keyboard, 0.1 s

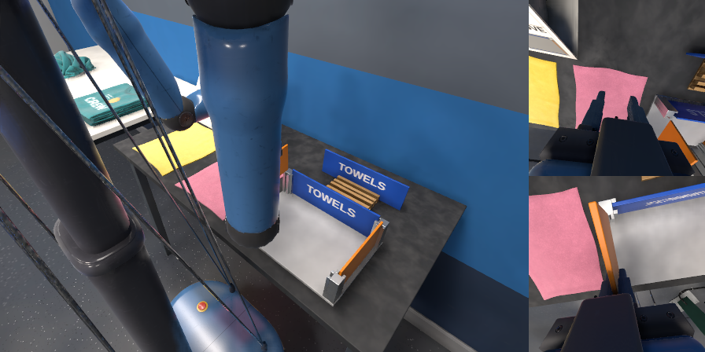R -3 542 671, 4 100 4, 73 0 -68, 10. L -6 514 928, 0 100 0, 73 0 -69, 42. Base. Camera 1502, -1 64 77, 100 1 0

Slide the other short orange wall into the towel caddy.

R> a1 f2 s1 x10
